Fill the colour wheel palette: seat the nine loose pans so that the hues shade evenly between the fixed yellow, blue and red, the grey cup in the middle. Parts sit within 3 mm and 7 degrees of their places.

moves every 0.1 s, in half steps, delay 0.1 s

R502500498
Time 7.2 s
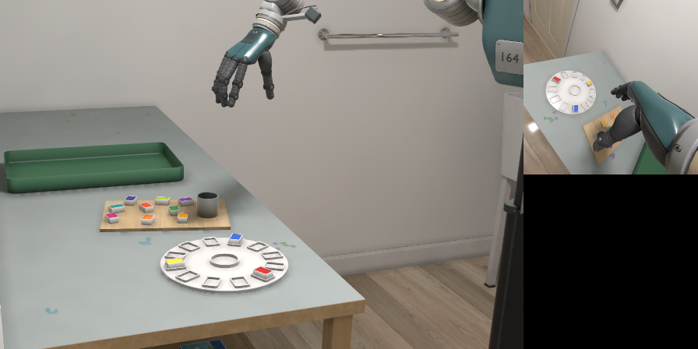C517 R497576625500600500429500429096t515488623i521606624m504606625r487607622l472604602e563468666

B500498500
B498494501
B496488502
B494482503
B493477503
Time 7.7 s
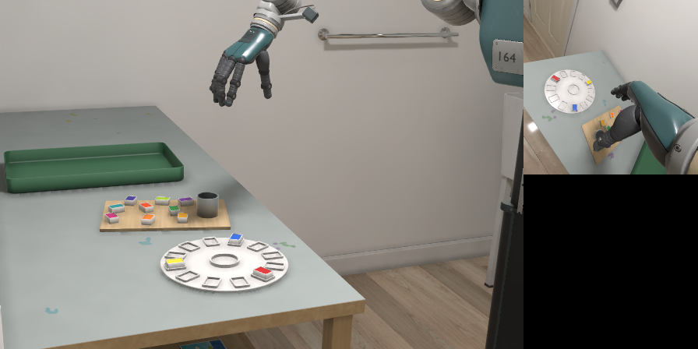C517 R496576627500600500429500429096t515488623i521606624m504606625r487607622l472604602e561468668

B492472504
B490467505
B489463506
B488460506
B488458506
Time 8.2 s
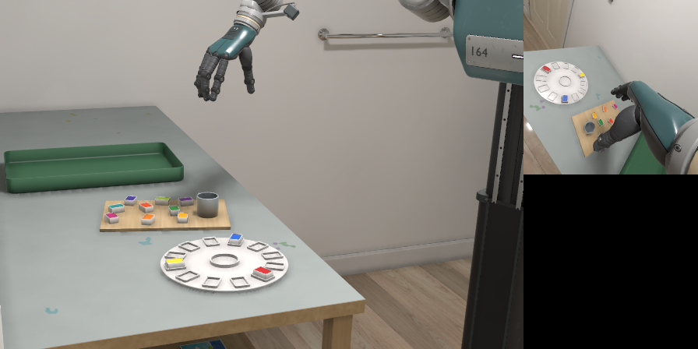C517 R485577642500600500431500428096t515488623i521606624m504606625r487607622l472604602e549468685

B487456507
B487455507
B487454507
B487455507
R502498498 B487456507
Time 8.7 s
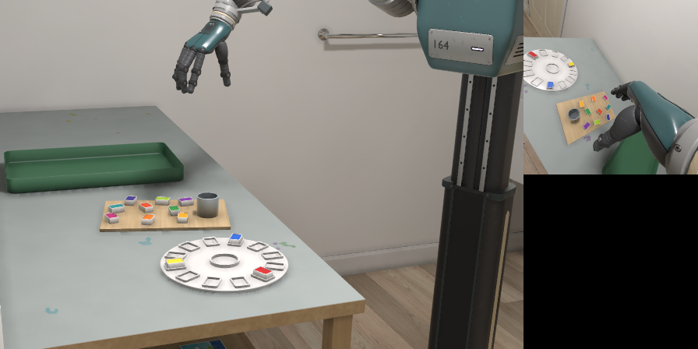C517 R471577661500600500433500426096t515488623i521606624m504606625r487607622l472604602e534468705

B487458506
B488461506
B489465506
B491469505
B492473504
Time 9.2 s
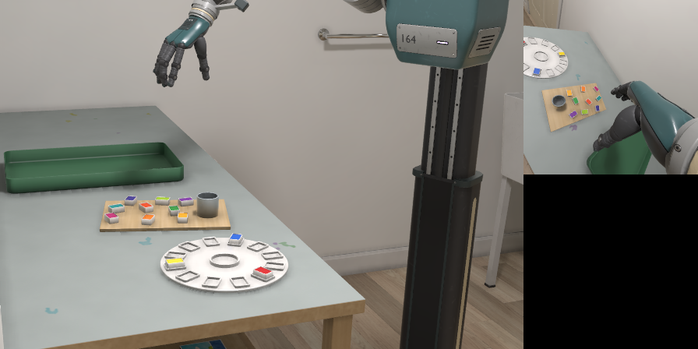C517 R460576675500600500434500424096t515488623i521606624m504606625r487607622l472604602e523467719

B494478503
B495484502
B497490502
B498496501
hold
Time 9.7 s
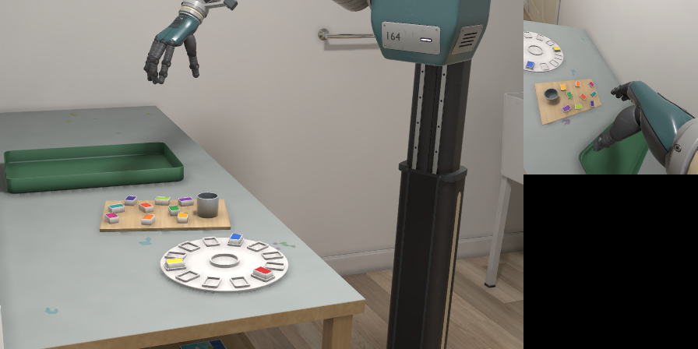C517 R454576682500600500435500424096t515488623i521606624m504606625r487607622l472604602e516467728

hold
hold
hold
hold
R502504498
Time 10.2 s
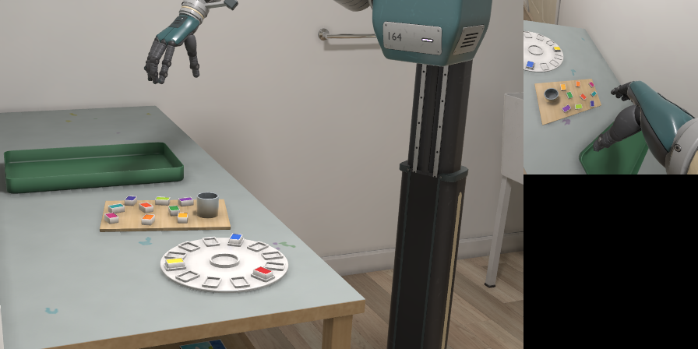C517 R455576682500600500435500424096t515488623i521606624m504606625r487607622l472604602e516468728

R504514499e498518502
R504528499e500534500
R502540498e498546500
R500548498e493552503
R502554498e491556507
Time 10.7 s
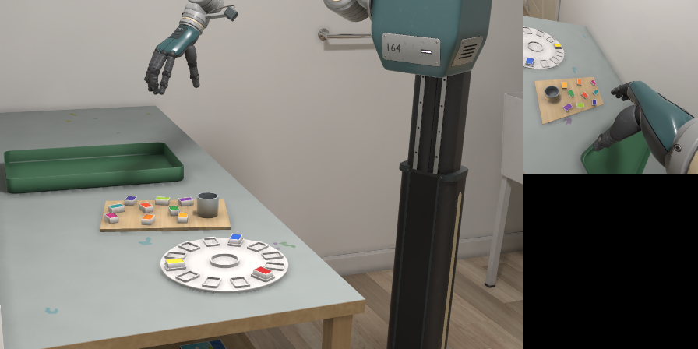C517 R455585682500600500435500424096t515488623i521606624m504606625r487607622l472604602e516476728

R502548498e493550505
R502538498e498542502
R502534498e500540500
R502538498e500542500
R502542500e498546502
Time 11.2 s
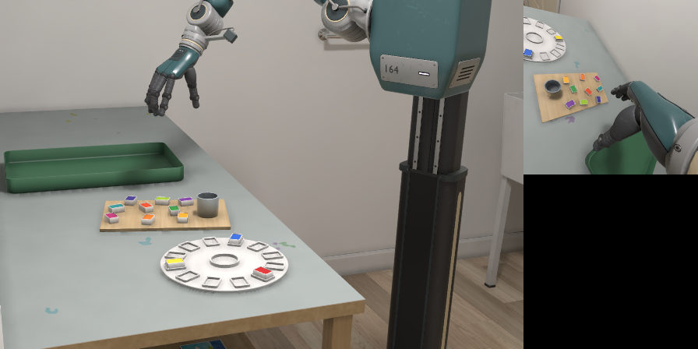C517 R455596682500600500435500424096t515488623i521606624m504606625r487607622l472604602e515486729

R502540500e498546502
R502540498e498544502
R502540498e496546501
R502540498e498544502
R502538500e500542500
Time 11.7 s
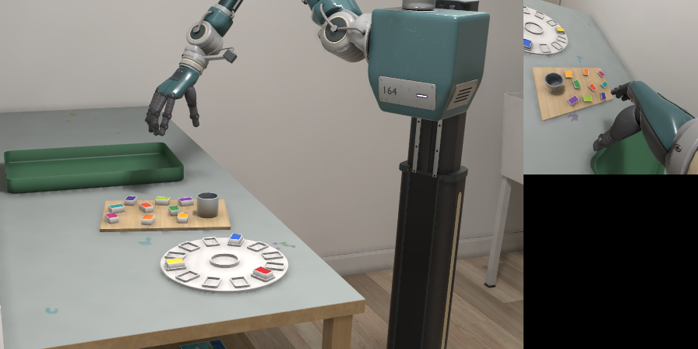C517 R455608682500600500435500424096t515488623i521606624m504606625r487607622l472604602e515497729

R502530500e503538496
R502518498e505526497
hold
hold
hold
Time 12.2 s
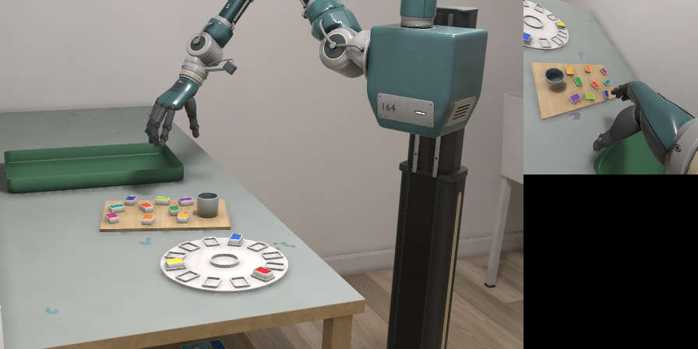C517 R455613681500600500435500424096t515488623i521606624m504606625r487607622l472604602e516505728

hold
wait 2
Ri499500500m500490500r500497501
Ri497500500m500466493r500476499l501488505
Ri495500500m501445471r501442481l504457504
Ri495500500m502450457r502439455l507437481
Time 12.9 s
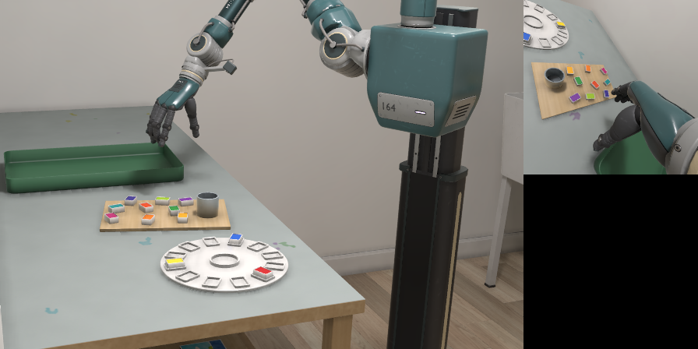C517 R455613682500600500435500424092t515488623i519606624m504584623r487592622l472598605e516505728

Rm502471461r503460449l506449456
Rm501491479l503476456
Rm501497492l501497476
Rm500500494l500501492
Rr500501496l500501496
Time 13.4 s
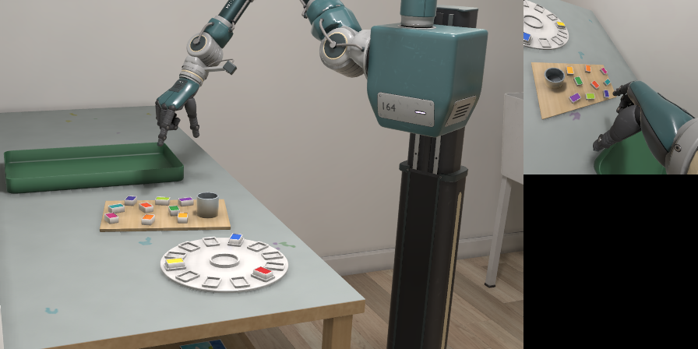C517 R455613682500600500435500424071t515488623i515605624m506543578r490539570l479538563e516505728

hold
Rt500503501i500492502
R501502494500506500500t500508502i500486502
R498504486500512500500t500511501i500484501
R495512477500522500500t500512501i500488500
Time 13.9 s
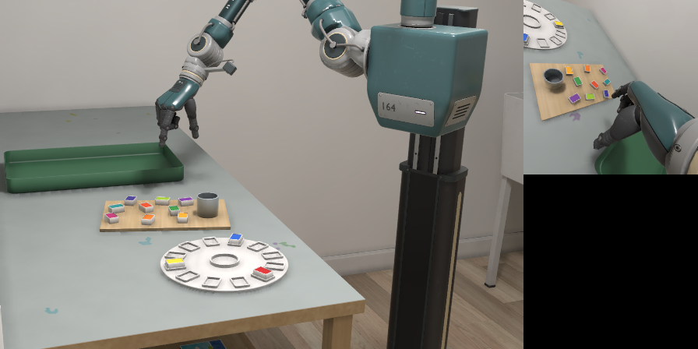C517 R455614681500600500433500426062t515493624i515595626m506544574r490540566l478539560e516505728

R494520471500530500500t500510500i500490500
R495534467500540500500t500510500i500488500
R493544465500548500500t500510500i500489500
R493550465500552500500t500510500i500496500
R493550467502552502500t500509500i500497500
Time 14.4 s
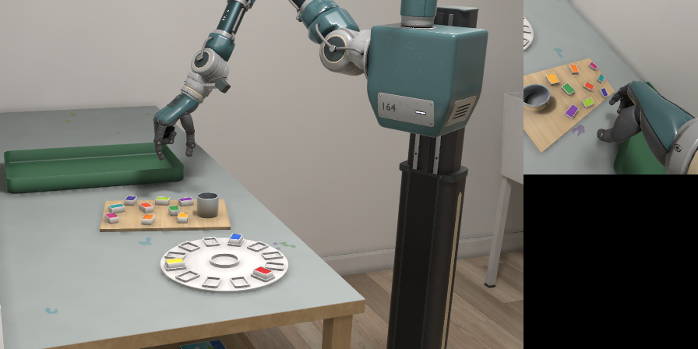C517 R452623673501600500411501454036t515509625i515577626m506544574r490540566l478539560e507508724

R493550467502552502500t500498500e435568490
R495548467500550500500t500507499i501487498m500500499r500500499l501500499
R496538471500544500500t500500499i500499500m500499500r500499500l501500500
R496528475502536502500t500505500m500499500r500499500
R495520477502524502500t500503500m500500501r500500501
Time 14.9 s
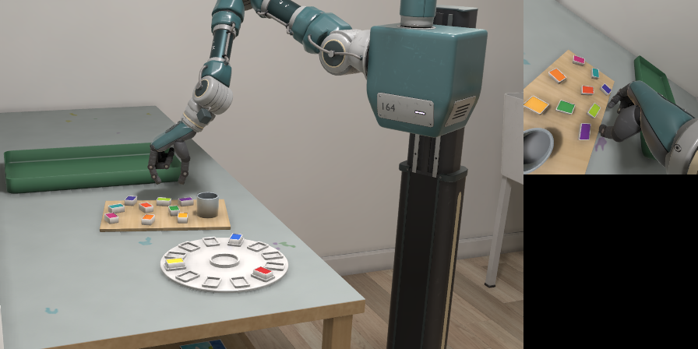C517 R450636663500600500400500500027t515516624i516573625m506543574r490540566l479539559e489531722

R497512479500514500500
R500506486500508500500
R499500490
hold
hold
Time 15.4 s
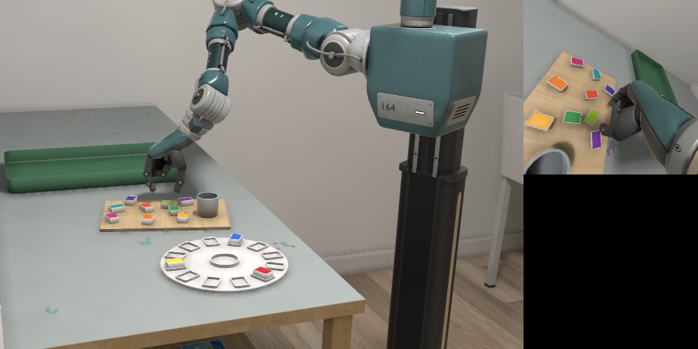C517 R449638660500600500400500508025t515519624i515575626m506543575r490540567l479539560e486539723

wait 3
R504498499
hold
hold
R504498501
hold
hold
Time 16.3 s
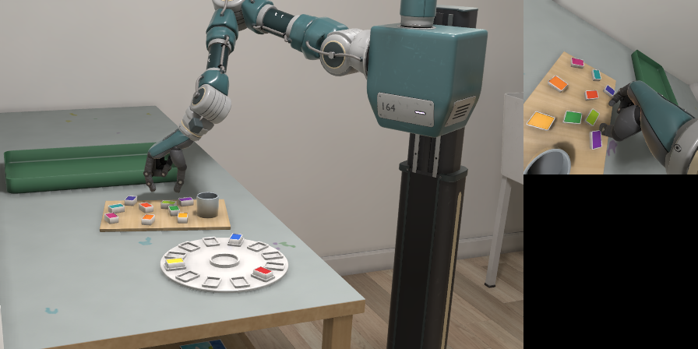C517 R449637660500600500400500508025t515519624i515575626m506543575r490540567l479539560e486539723

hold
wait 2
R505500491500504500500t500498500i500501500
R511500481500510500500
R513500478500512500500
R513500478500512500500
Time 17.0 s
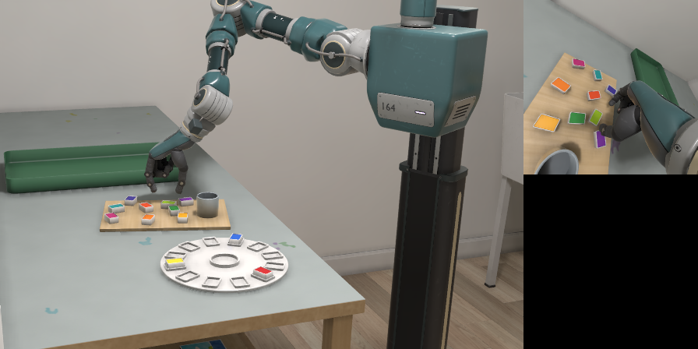C517 R450638657500600500401500512027t515517624i515576626m506543575r490540567l479539560e486543724

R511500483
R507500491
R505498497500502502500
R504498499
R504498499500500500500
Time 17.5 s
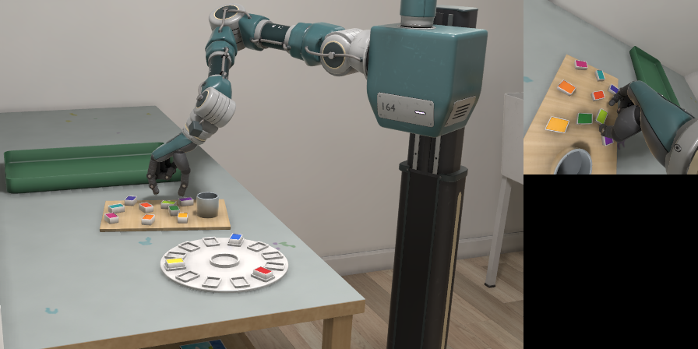C517 R452638654500600500401500517028t515517624i515576626m506543575r490540567l479539560e485553724

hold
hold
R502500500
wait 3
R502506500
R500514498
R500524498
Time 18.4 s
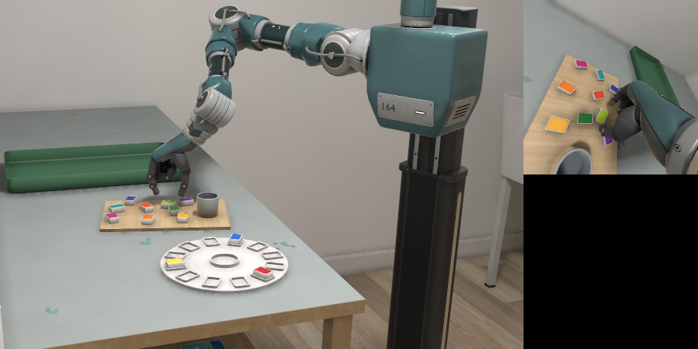C517 R452638654500600500401500517028t515517624i515576626m506543575r490540567l479539560e485554724

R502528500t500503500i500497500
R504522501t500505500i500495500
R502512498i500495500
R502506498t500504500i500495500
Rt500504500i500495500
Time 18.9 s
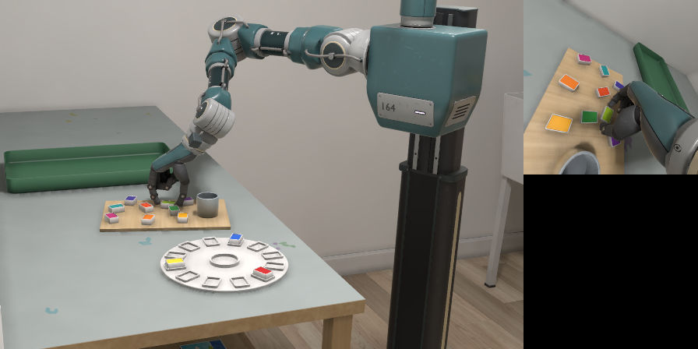C517 R451644654500600500401500517021t515521624i515572626m506543575r490540567l479539560e485561725

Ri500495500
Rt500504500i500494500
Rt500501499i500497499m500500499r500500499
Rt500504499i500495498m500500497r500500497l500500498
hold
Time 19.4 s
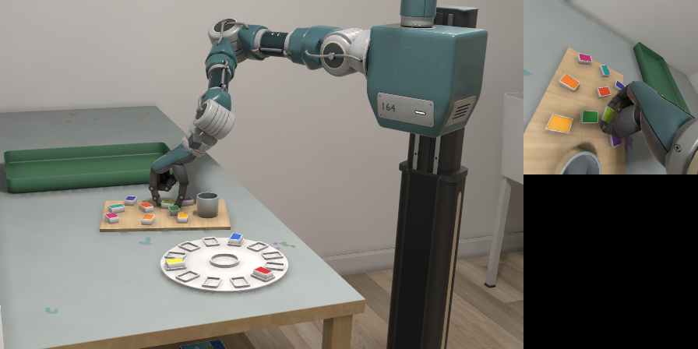C517 R451645654500600500401500517017t515523624i515567625m506544574r490540566l479539559e485561725

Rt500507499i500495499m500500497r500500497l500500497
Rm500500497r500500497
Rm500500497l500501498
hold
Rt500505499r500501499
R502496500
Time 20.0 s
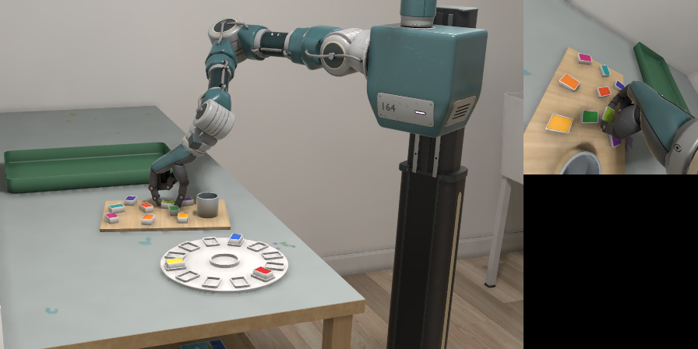C517 R451645654500600500401500517016t515524624i515567625m506544569r490540562l479540556e485561725

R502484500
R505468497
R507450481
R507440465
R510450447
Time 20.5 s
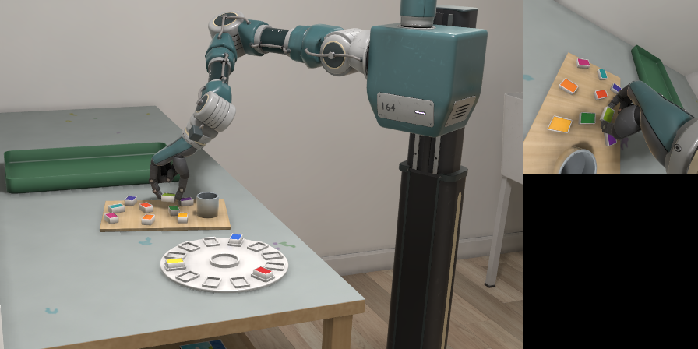C517 R452637651500600500401500517016t515524624i515567625m506544569r490541561l479540555e484560725

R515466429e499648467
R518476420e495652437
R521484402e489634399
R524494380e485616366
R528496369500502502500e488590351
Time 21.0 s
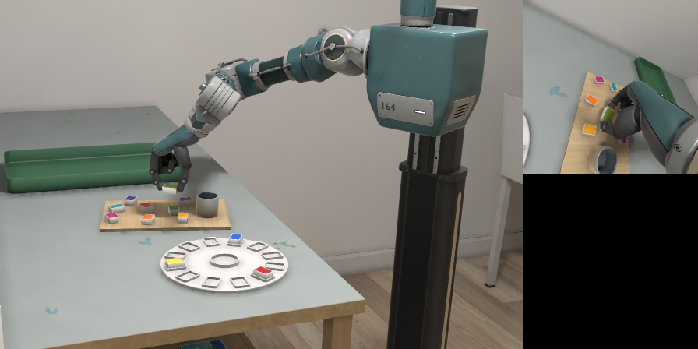C517 R456629630501600500401501517016t515524624i515567625m506544569r490541561l479540555e482597703

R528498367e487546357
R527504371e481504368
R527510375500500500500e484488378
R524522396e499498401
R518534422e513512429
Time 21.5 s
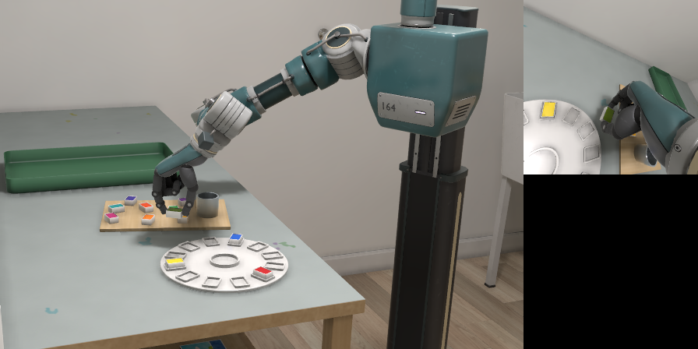C517 R462631594500600501402500518016t515524624i515567625m506544569r490541561l479540555e479602667

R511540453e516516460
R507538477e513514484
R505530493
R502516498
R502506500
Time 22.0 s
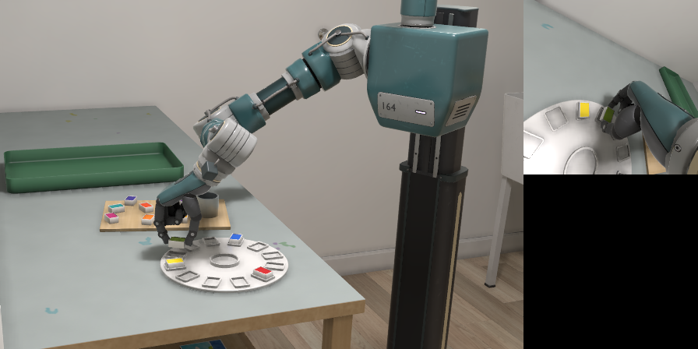C517 R464640585501600500402500518016t515524624i515567625m506544569r490541561l479540555e482605662

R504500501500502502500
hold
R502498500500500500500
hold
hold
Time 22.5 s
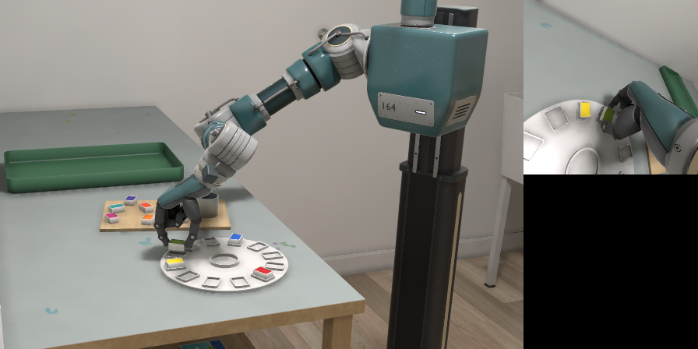C517 R464641585500600500402500519016t515524624i515567625m506544569r490541561l479540555e482605662

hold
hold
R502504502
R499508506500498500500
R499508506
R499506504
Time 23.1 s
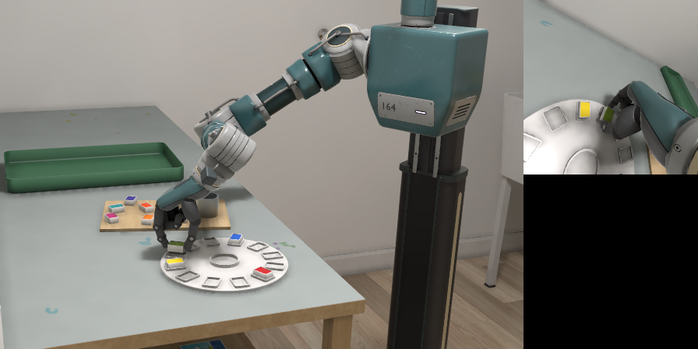C517 R463642586500600500402500518016t515524624i515567625m506544569r490541561l479540555e482606663

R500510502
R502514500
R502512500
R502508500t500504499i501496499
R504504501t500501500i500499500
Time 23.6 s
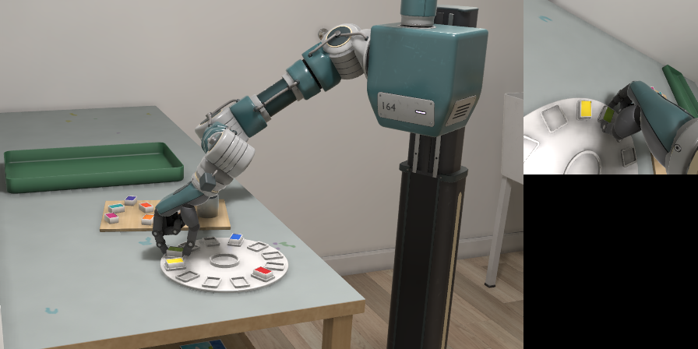C517 R463645586500600500402500518016t515524624i515567625m506544569r490541561l479540555e483606664

R504502501t500499500i500501500
Rt500499500i500501500
Rt500498500i500502500
Rt500497500i500503500
Rt500495500i500507500m500500501r500500501l500500501
Ri500507500m500500502r500500502l500500502
Rt500498500i500504500m500500504l500499503
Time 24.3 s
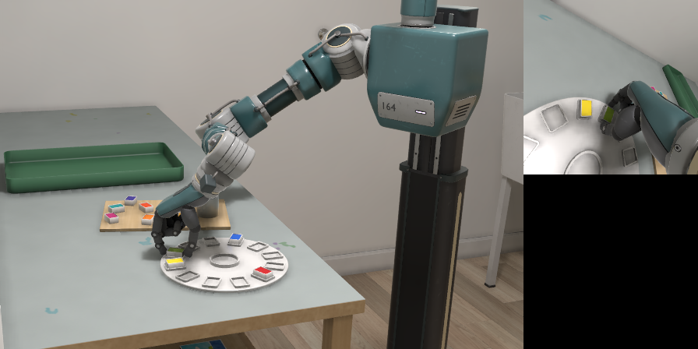C517 R463646586500600500402500518022t515521624i515572625m506544569r490541561l479540556e483607664

Rm500500504r500500502
Ri500499500r500500502l500499502
R502496500
R502484500m500500501r500500502
R502470502t500503500i500497500
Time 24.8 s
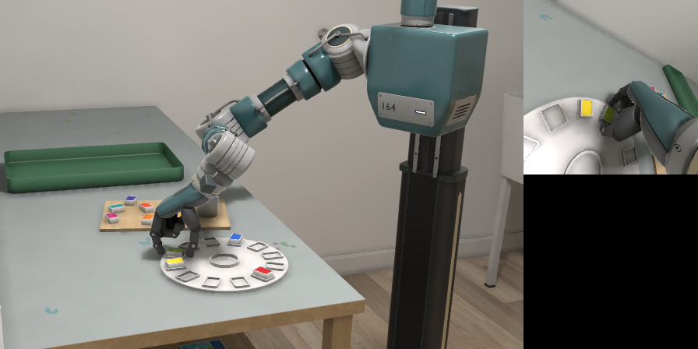C517 R463646586500600500402500518026t515518624i515575625m506543574r491541564l478539559e483607664

R498452514500492500500t500502500
R489438531500482500500t500504500i500495500m500500498r499500498l501500499
R476440563500472500500t500499500i500499500m500500501r499500500l501500500e469454586
R466454592500464500500t500504499i500496499m500500499r500500499e471442627
R461472611500460500500t500501500i499500500m500500501r500500502l500500501
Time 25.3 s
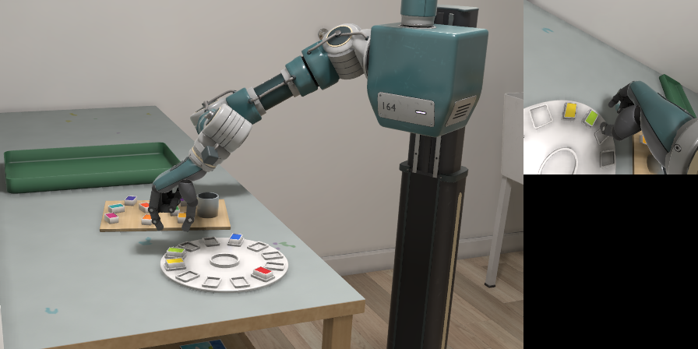C517 R459632596500600500400500502021t515521624i515572625m506543574r490540565l479539559e477597681

R461488615500460500500t500503500i500496500r500500501
R459496613500460500500t500502500m500500498r500500498l500500498
R459498613500460500500t500500501i500501500m500500501r500499500l501500500
R459502613500460500500r500500501l500500501
R462508610498462500500l500500501
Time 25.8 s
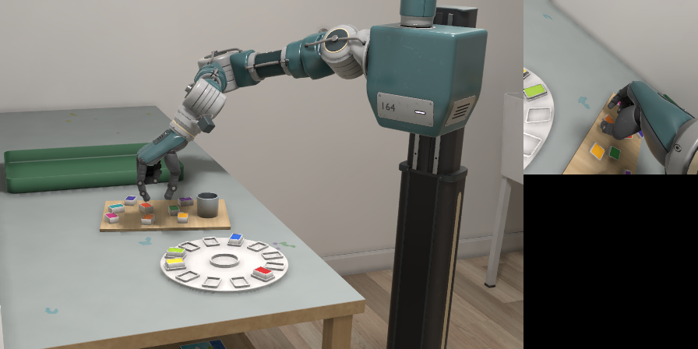C517 R448630624500600501405500468017t515524624i515569625m506543573r490540564l479539558e480576715

R466514594498468500500t500499500i500501500
R473522575500474500500
R483528548500482500500
R492528527500488500500
R498522512
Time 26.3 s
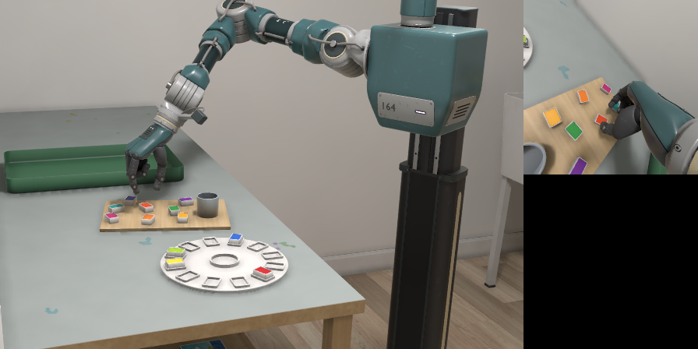C517 R440635647500600500418500442020t515522625i515571625m506543574r490540566l478539559e489547728

R501512504
R502504500
hold
hold
hold
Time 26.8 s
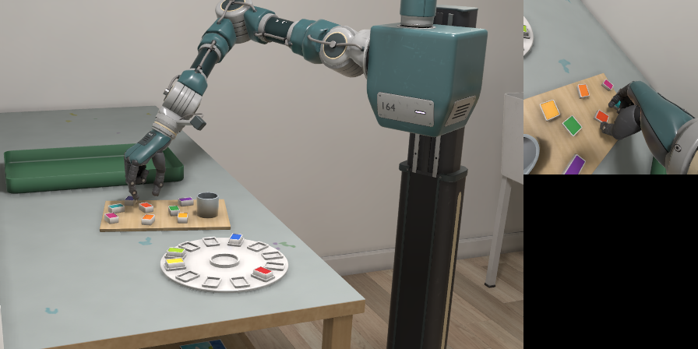C517 R439637648500600500419500441020t515522625i515571625m506543574r490540566l478539559e488548728

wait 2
R502506500
R504516503
R504524503
R504528501t500504500i500497500
R504522499t500506500i500495500
R502512498t500506500i500495500
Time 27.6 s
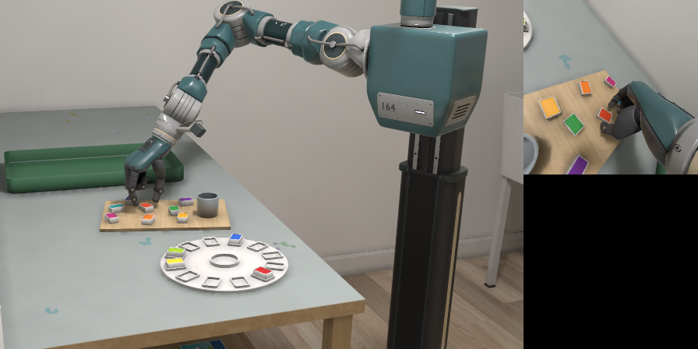C517 R439642649500600500419500441020t515523625i515571625m506543574r490540566l478539559e487551728

R502504500t500505500i500495500
Rt500505500i500495500
Rt500505500i500495500
Rt500505500i500497500
Rt500504499i500496499m500500499r500500499
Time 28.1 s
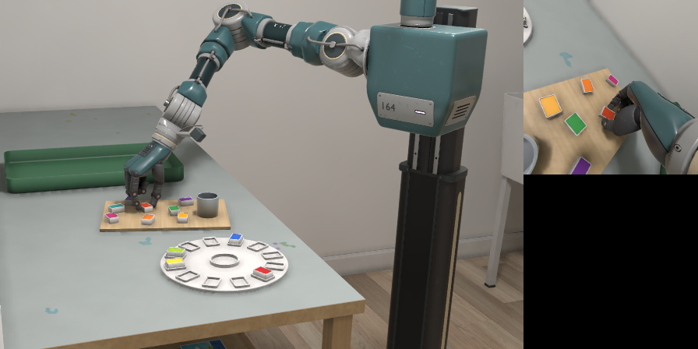C517 R439644649500600500419500441009t515530625i515564626m506543574r490540566l478539559e487552727

Rt500504498i500495498m500500497r500500497l500500498
Rt500506498i501492498l501500497
Rm500500497r500500497
Ri501494499m500500497r500500497l501501498
hold
hold
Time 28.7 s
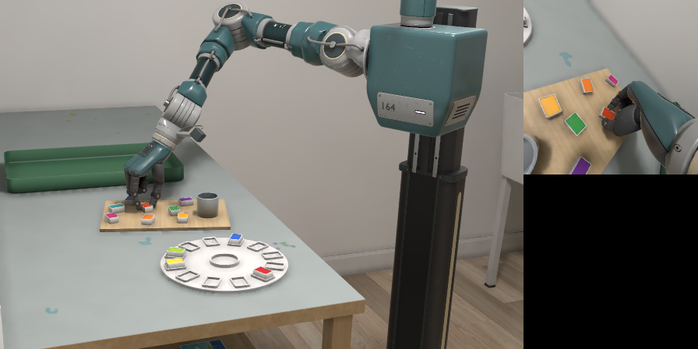C517 R439644649500600500419500441008t515530625i515563626m507543570r490540562l479540556e487552727

R504486499
R505470497
R512452486500502500500
R523442469498504500500
R542446437500506500500
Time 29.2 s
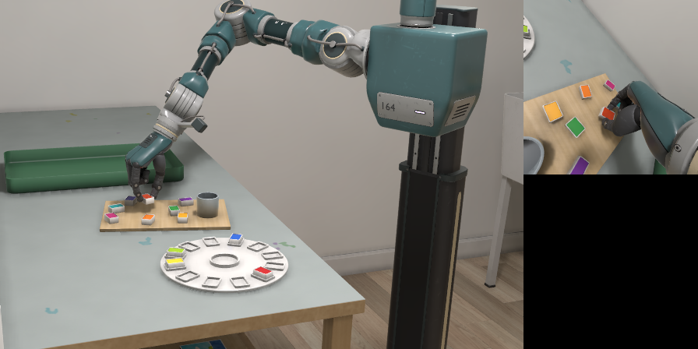C517 R441637646500600500419500442008t515530625i515563626m507543569r490540561l479540556e488549728

R558458412500508500500
R564476398500510500500
R566490395500510500500e463622436
R568496393500510500500
R568496393500508500500
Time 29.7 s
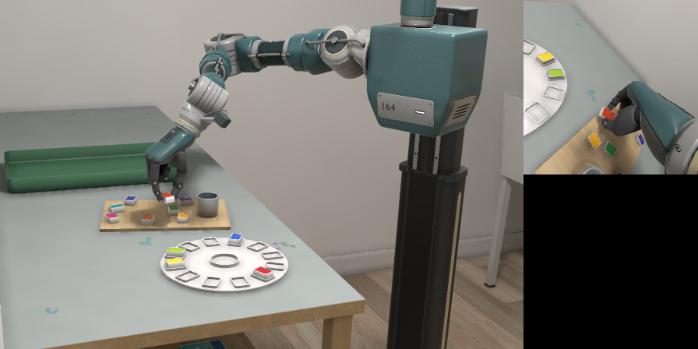C517 R456630621500600500414500449008t515530625i515563626m507543569r490540561l479540556e482570719

R568498395500508500500
R568498395502510502500
R570500395502510502500
R570500395500510500500t502507499m500500499r500501499l500500499
R568498395500510500500e516540367
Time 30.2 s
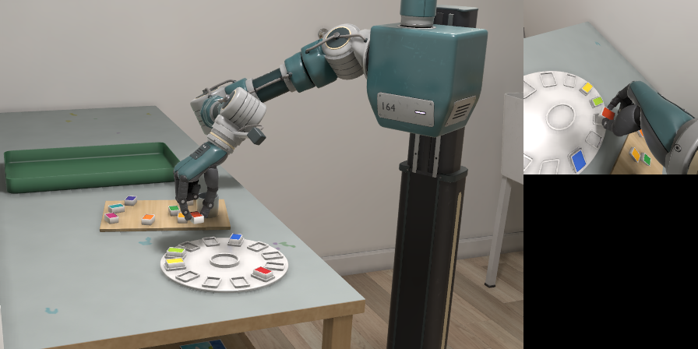C517 R474630592500600500410500457008t515530625i515563626m507543569r490540561l479540556e478598685

R568500395500508500500e524526368
R568508397500508500500e535524376
R565518402500510502500e541520387
R554530421500508502500
R539540443498506500500
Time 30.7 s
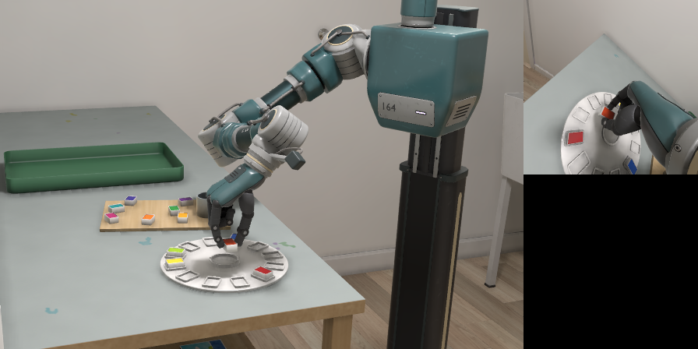C517 R491633564500600501406500465008t516531625i515564626m507543569r490541561l479540555e485606650

R521542471498504500500
R510538489
R505524497
R504512499
hold
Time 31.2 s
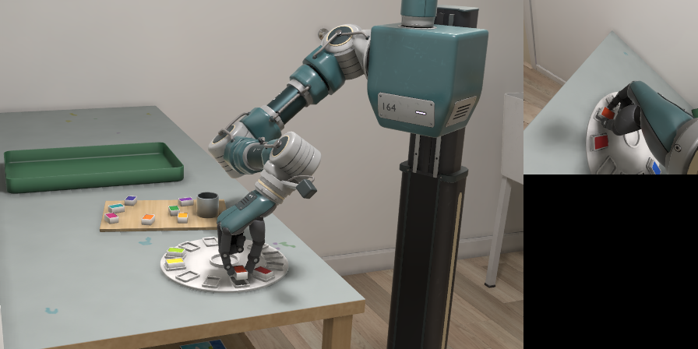C517 R495642558500600500406500467008t516531625i515564626m507543569r490541561l479540555e491610643

Rt500506498
hold
hold
hold
hold
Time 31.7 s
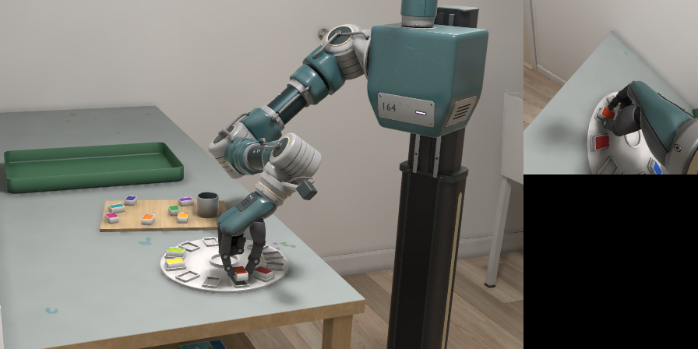C517 R495642558500600500406500467008t516531625i515564626m507543569r490541561l479540555e492610643

hold
R504502503
R504506503500498500500
R504508503
R502510500
R502510500
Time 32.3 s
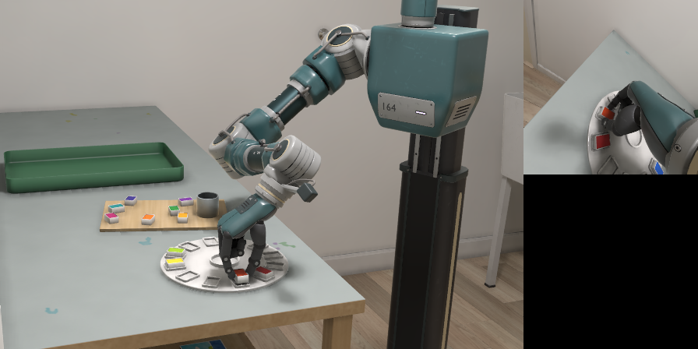C517 R495644558500600500406500466008t516531625i515564626m507543569r490541561l479540555e492611644

R502508500t500505499i501495499
R502504500t500502500i500498500
Rt500499500i500501500
Rt500499500
Rt500498500i500502500
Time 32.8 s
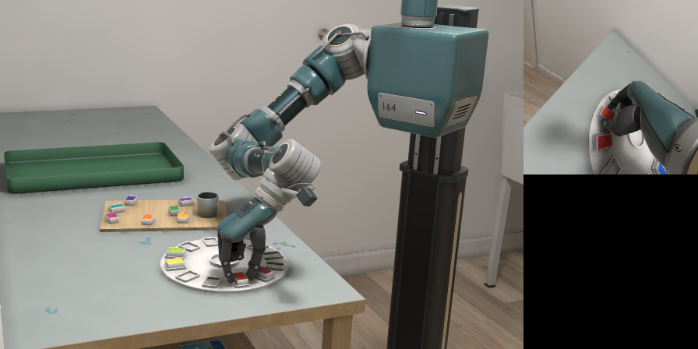C517 R495645558500600500406500466010t515529625i515565626m507543569r490541561l479540555e492612644

Rt500498500i500503500
Rt500495500i499506500m500500501r500500501l500500501
R504500501m500500502r500500502l500500502
Rm500499503l500499503
Ri500500499m500499503r500500502
Rm500500502r500500502l501499503
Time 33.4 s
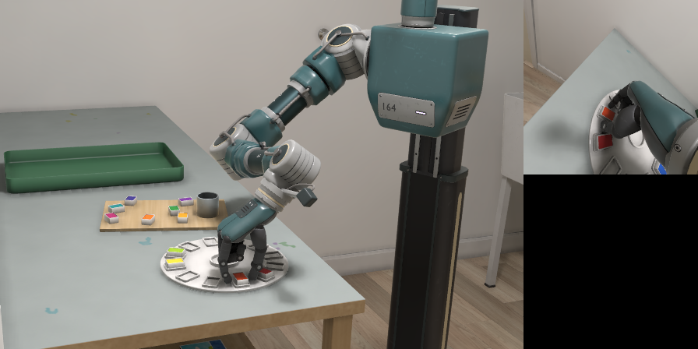C517 R495646558500600500406500466017t515524625i515570626m507543571r490541563l478539557e492612644

R502496500m499500502r500500502
R502486500m499501502r500500502
R500472502t500498499i500502500
R495454509500504500500m500501501r500499501
R484442524500508500500t500499500e479476505
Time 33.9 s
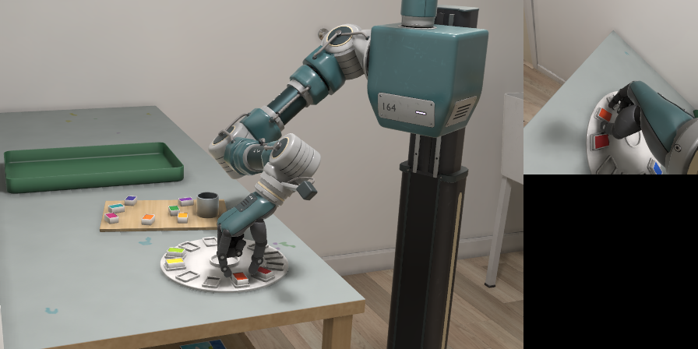C517 R495641559500600500406500466019t515523624i515571625m506543574r490541565l479539560e492611644

R466444552500512500500e469476530
R446454575500516500500e463480555
R436472590502518500500
R434486593502518500500
R436496592500518500500
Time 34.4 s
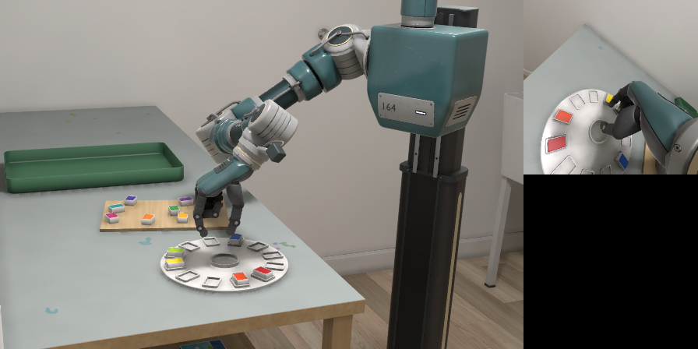C517 R480630579500600500402500481020t515523625i515572625m506544574r490540566l479539560e482606660

R436498592500518500500
R434500593502518500500e482474596
R434500593502516500500e483466599
R434500593500516500500
R434500593500518500500
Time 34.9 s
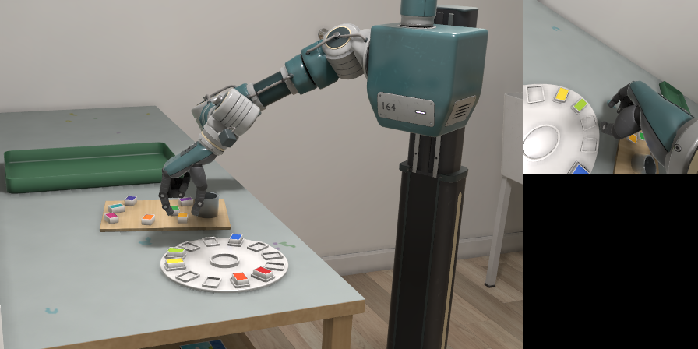C517 R463630602500600500400500496020t515523625i515572625m506544574r490540566l479539560e479601681

R434502593502518500500
R436508592502518500500
R446516577500516502500
R459522559500512502500e507464552
R476526537500508500500
